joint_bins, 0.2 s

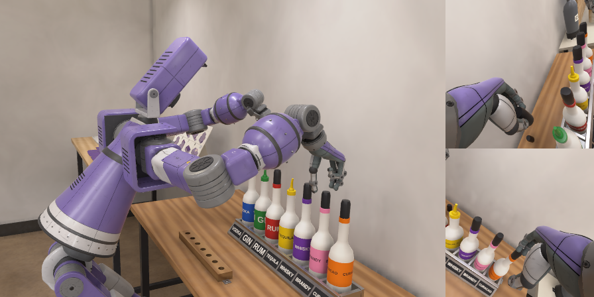R joints 123 92 -67 102 -91 78 -171, 456 -464 365, 0 0 -100, 100 3 0, 52, tips 15 14 125, 24 81 125, 7 81 126, -10 41 66. L joints 121 18 -67 83 72 -80 26, 591 -40 353, -1 0 -100, -79 61 1, 18, tips 16 -29 124, 24 -62 125, 6 -62 126, -10 -43 56. Torso joints 382. Base. Camera -275 -1292 703, 44 87 -22, 89 -45 2

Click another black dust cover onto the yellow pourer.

128 128 128 128 128 128 128 138 128 128 128 128 128 128 128 128 128 128 128 128 133 106 128 119 125 126 134 9 128 128 128 128 128 128 128 128 128 128 128 128 128 128 128 128
